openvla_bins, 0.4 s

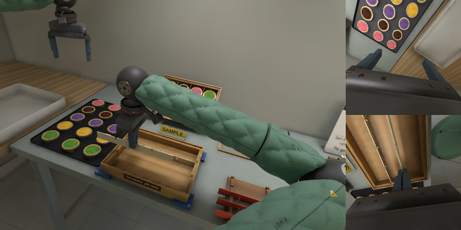R -125 91 629, -11 84 53, -32 48 -82, 1. L -387 -227 768, -11 84 53, -99 -7 -10, 110. Camera 513, 11 -84 -53

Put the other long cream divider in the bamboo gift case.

170 148 122 130 128 132 1 129 128 127 128 128 128 255
